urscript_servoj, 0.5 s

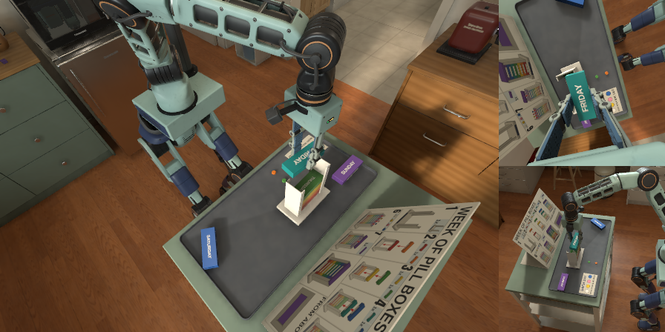R joints 33 36 55 82 -29 78 -58, 561 19 215, 0 0 -100, -99 16 0, 39. Torso joints 325. Camera 751 -319 717, -44 37 -82, 73 68 -9
servoj([0.5828, 0.6251, 0.9641, 1.4266, -0.5141, 1.3598, -1.0101])
rq_move(184)
set_torso([0.325])

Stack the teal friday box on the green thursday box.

servoj([0.5645, 0.6609, 0.9666, 1.4215, -0.5503, 1.3412, -1.0877])
rq_move(204)
